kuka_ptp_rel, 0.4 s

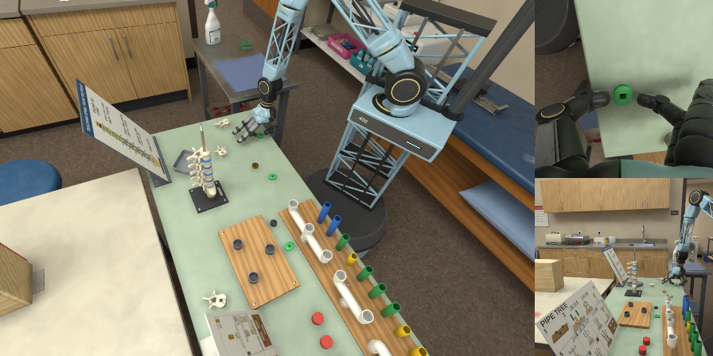R joints 69 46 3 125 27 4 -67, 286 -472 10, 9 -5 -99, 88 -46 11, 41, tips 0 -33 158, 30 122 159, 0 31 160, -30 125 157. Torso joints 502. Base. Camera 1106 129 934, -53 -34 -78, -62 78 8

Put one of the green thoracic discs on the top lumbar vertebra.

PTP_REL {A1 0.33, A2 0.67, A3 0.28, A4 -0.23, A5 -0.13, A6 -0.46, A7 -0.07}
GRIP(29.1)
SET_thumb({thumb_x 0.0, thumb_y 5.6, thumb_z -0.3})
SET_index({index_x 0.0, index_y -0.8, index_z 1.8})
SET_middle({middle_x 0.0, middle_y -6.6, middle_z 0.1})
